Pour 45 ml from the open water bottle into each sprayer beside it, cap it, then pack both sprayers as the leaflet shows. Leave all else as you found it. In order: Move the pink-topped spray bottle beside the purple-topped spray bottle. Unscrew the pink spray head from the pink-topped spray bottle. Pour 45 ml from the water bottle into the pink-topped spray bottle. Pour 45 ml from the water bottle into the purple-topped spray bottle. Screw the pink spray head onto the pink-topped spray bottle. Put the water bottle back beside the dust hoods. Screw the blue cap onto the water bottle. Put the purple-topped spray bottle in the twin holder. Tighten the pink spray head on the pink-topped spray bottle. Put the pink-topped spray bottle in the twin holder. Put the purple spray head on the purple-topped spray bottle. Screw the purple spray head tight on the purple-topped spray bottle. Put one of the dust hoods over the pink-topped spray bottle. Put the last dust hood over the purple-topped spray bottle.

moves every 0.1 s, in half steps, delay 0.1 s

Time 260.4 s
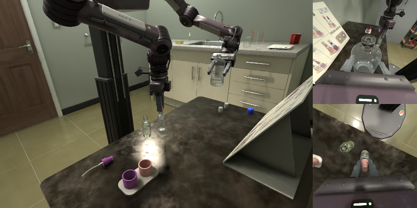C525 R498587414500600500530501595022e440488376 L567564454448547428419501559063e547498540

R497498500495500494500
R499498501489500488500
R497498503484500483500
R496496501481500480500
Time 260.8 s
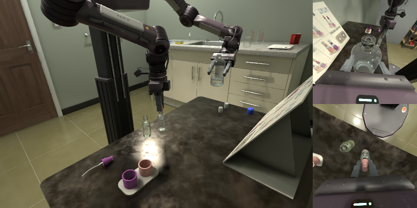C525 R498587414505600494530504595022e437487376 L567564453448547428419501559063e547498540

R494498503486500485500
R496504501493500493500
R501504499
R503504497
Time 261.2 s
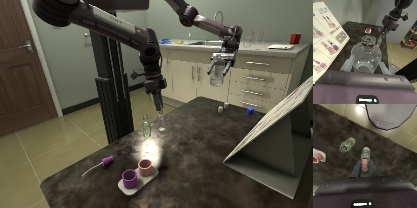C525 R498587414514598485531510595022e435487376 L567564454449547428419501559063e547498540

R503502497
R501500499
R500500500503500503500
R499502499508500506500
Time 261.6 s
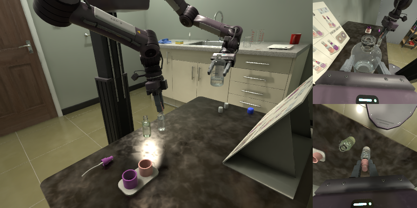C525 R499588414514598486531510595022e436488376 L567564453448547428419501559063e547498540

R499502499512500510500
R499500499512500513500
R499500501512500513500
R497502503512500510500
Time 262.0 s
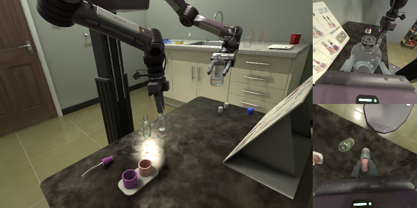C525 R499588413506600494530504595022e439488376 L567564454449547428419501559063e547498540

R494500503508500509500
R496500501505500506500
hold
hold
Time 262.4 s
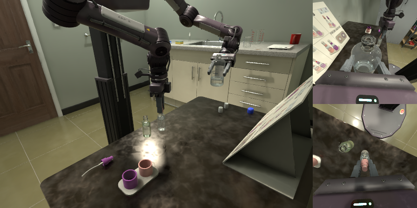C525 R498589414500600500530500595022e440488377 L567564454448547428419501559063e547498540

hold
hold
R497502503
R497504503
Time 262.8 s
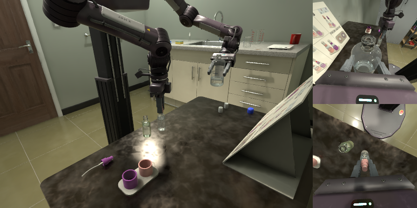C525 R499589414500600500530500595022e440488377 L567564454448547428419501559063e547498540

R497506500
R499504499
R497502500
hold
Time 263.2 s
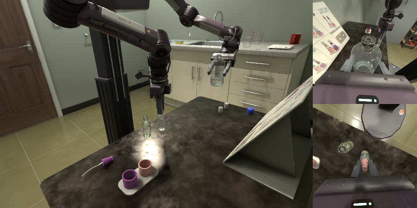C525 R498590414500600500530500595022e440489377 L567564454448547428419501559063e547498540

hold
hold
R499500501500500500519
hold
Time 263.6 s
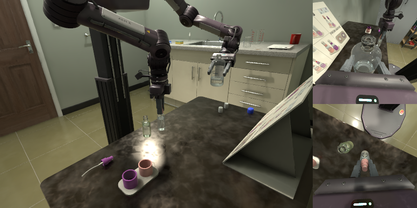C525 R498590414500600500530500595022e440489377 L567564454448547428419501559063e547498540

hold
hold
hold
R497498500
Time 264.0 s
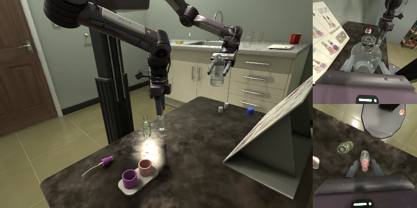C525 R498590414500600500530500595041e440489377 L567564454448547428419501559063e547498540

R497494500
R497488500
R499476499
R499458499
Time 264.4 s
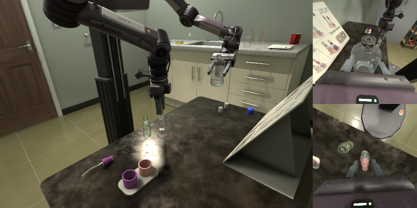C525 R498588414500600500530500595041e440488376 L567564453448547428419501559063e547498540

R499444501
R497440500
R497446500
R496462501
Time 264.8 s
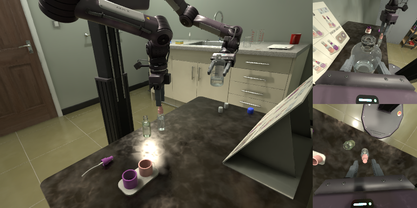C525 R498576414501600500530500595041e439484374 L567564454448547428419501559063e547498540

R499476501
hold
hold
hold
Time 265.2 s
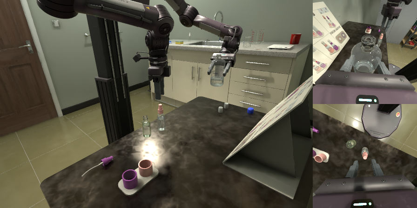C525 R498572414500600500530500595041e439483373 L567564454448547428419501559063e547498540

B501500502
B504498510
B508495523
B512493535
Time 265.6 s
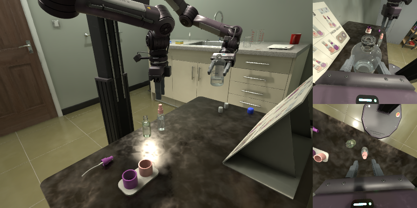C525 R500572414500600500528500596041e444483371 L568563455450547427418501557063e547498541

B517492546
B520490555
B523488563
B525487569
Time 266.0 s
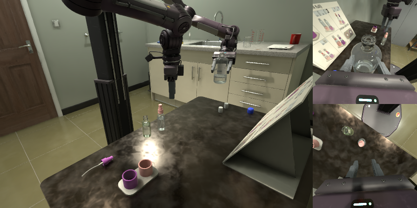C525 R516572414500600500513500599041e469483364 L577564465461547421410501544063e542498548

R496498500 B527487573
B528487575
B527487575
B526488573
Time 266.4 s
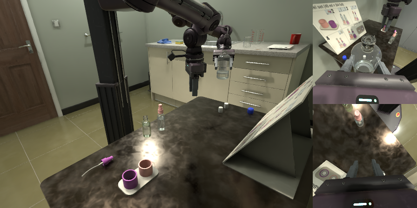C525 R539572420500600500491500600041e504483360 L587564483480547414403501523063e534498556

B525488568
B523489561
B519490553
B515492543
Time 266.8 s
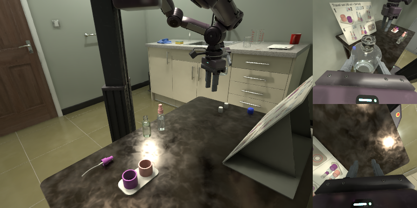C525 R558572429500600500471500596041e534483363 L592564501498547412400501503063e526498561

B511494532
B507497520
B503499508
hold
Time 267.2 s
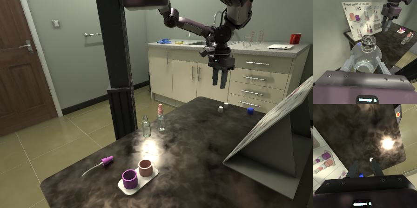C525 R565572434500600500463500593041e545483366 L593564509506547412400501494063e523498563

hold
hold
hold
hold
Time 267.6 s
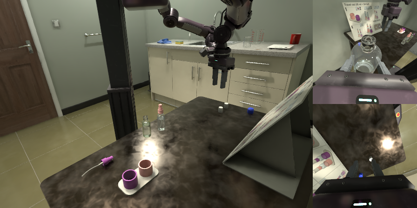C525 R564572434500600500463500593041e545483366 L593564508505547412400501494063e523498563

hold
hold
hold
R508506499500500500507 L491500491
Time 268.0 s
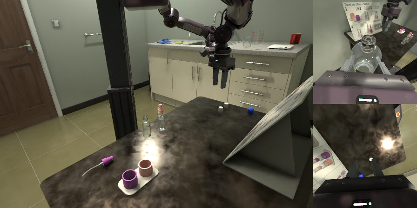C525 R565572434500600500463500593041e545483366 L593564508505547412400501494063e523498563

R522514502 L486506477
R544528505 L477514458500502500500e486506503
R565540507 L466520440e480506505
R583552510 L455526427500502500500e474518494
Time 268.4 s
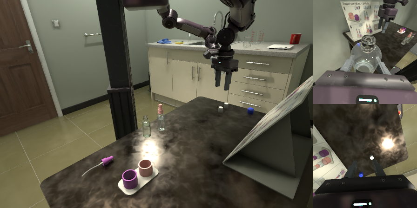C525 R572577435499600500463500593048e548485371 L589566502504547412400501495063e519500563

R593558512 L450530419500504500500
R595560511 L450530415
R593558514500500498500 L450530413500502500500
R587552512 L448532415500504500500
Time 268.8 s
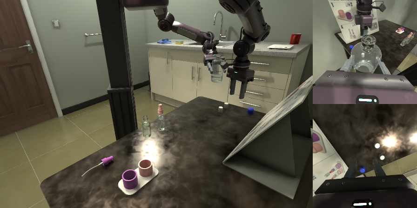C525 R593591438499600500463499593048e555488386 L579573484503547412400500497063e512506558

R575542509 L450530415
R551530506 L450530413500504500500
R530516504 L450530415
R512506501 L450532415500502500500
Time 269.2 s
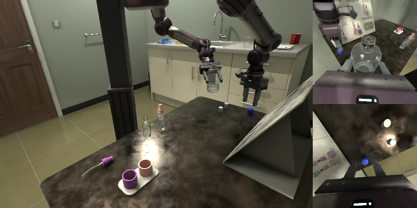C525 R607599440499600500463500593048e558489402 L569580465500547412400500500063e508511550

L450532415500502500500
L452530419500504500500
L457530425
L468530442502502500500
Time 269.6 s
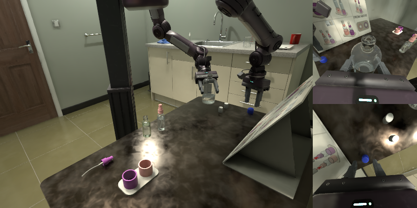C525 R608600440500600500463500593048e558489403 L558588447498546411400500503063e506515540

L477530463
L487526483
L494520494
L498512500
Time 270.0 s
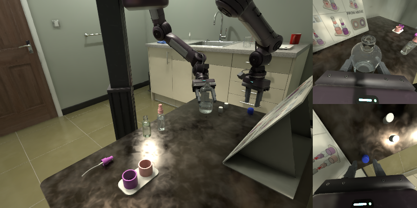C525 R608600440500600500463500593048e558489403 L554594439497547412400500503063e507516535

L498506502
L498502500
hold
hold
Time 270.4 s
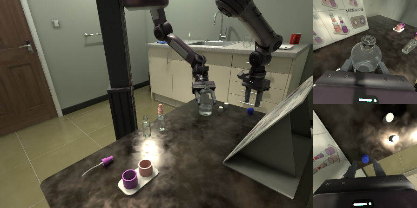C525 R608600440500600500463500593048e558489403 L554596439497547412400500503063e508516534

hold
hold
hold
hold
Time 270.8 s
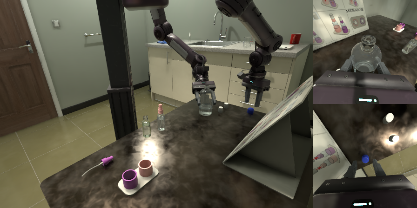C525 R608600440500600500463500593048e558489403 L554596439497547412400500503063e508516534

hold
R496504502
R498510504
R498522502
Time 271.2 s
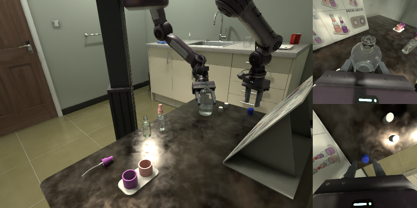C525 R608601440500600500463500593048e558489405 L554596439497547412400500503063e508516534

R498532502
R498532502
R498526500
R496516498
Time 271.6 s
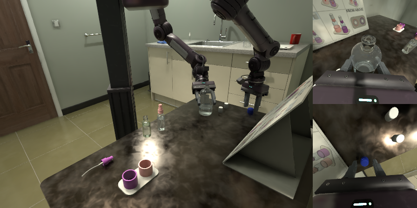C525 R609608441500600500463500593048e556491416 L554596439497547412400500503063e508516534

R494508500
R496500498
hold
hold
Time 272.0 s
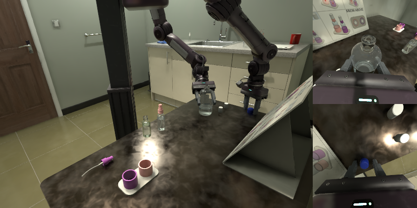C525 R609610441500600500463500593048e556491421 L554596439497547412400500503063e508516534

hold
hold
R494496498500500500471
hold
